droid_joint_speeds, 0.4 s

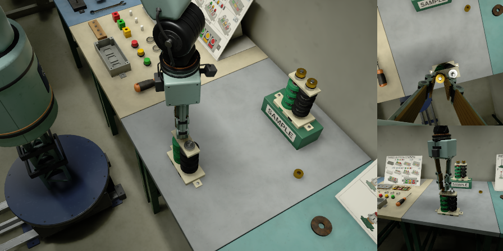R joints 52 37 122 1 21 150, 426 -502 182, 0 0 -100, -38 -92 0, 28. Torso joints 227. Camera 159 -1014 970, 29 52 -81, 87 -49 0

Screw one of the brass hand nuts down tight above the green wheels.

[0.00, 0.00, 0.00, 0.00, 0.00, 0.46, 0.75, 0.000]
